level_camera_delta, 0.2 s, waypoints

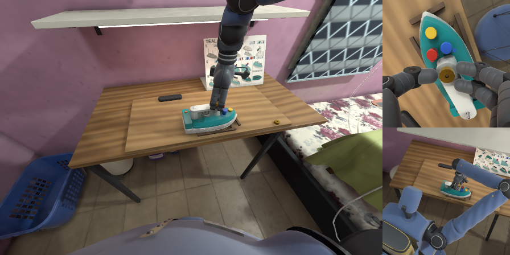R 115 346 446, -1 100 0, -29 0 -96, 25, tips 0 -24 158, 15 23 160, -15 23 160. Base. Head 3 48. Camera 480, 0 74 67, 100 0 0

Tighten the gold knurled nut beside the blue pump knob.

R499499500501452500501t500500500i500501499m500500501 B500500500
